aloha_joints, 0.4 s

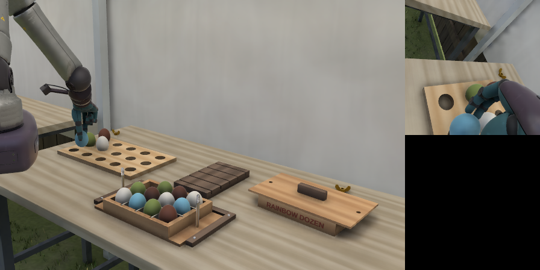R joints -84 48 -37 116 118 38 -121, 296 407 88, -1 0 -100, 24 97 0, 37, tips 15 20 124, 24 72 126, 6 72 125, -10 41 57, -21 40 52. Torso joints 736. Base. Camera 153 -1003 515, 37 88 -29, 93 -37 3
[-1.459, 0.838, -0.648, 2.025, 2.061, 0.656, -2.116, 0.39, 0.015, 0.020, 0.124, 0.024, 0.072, 0.126, 0.006, 0.072, 0.125, -0.010, 0.041, 0.057, -0.021, 0.040, 0.052, 0.736, 0.000, 0.000, 0.000]

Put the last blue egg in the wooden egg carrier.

[-1.223, 0.820, -0.762, 2.173, 1.932, 0.923, -2.316, 0.23, 0.016, 0.032, 0.122, 0.023, 0.065, 0.124, 0.006, 0.068, 0.124, -0.010, 0.041, 0.056, -0.021, 0.041, 0.051, 0.736, 0.000, 0.000, 0.000]
